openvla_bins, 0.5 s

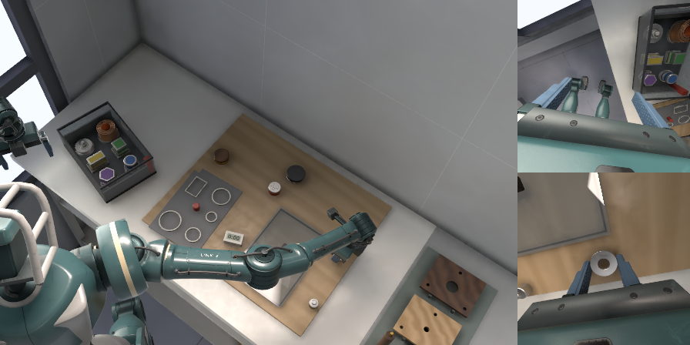R 237 229 1683, -14 43 89, 59 -69 42, 45. L -627 -39 1578, -3 51 86, 93 -30 21, 110. Base. Camera 2386, 3 -51 -86

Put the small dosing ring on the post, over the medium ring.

75 90 111 128 125 121 96 128 128 128 128 128 128 255 128 128 128
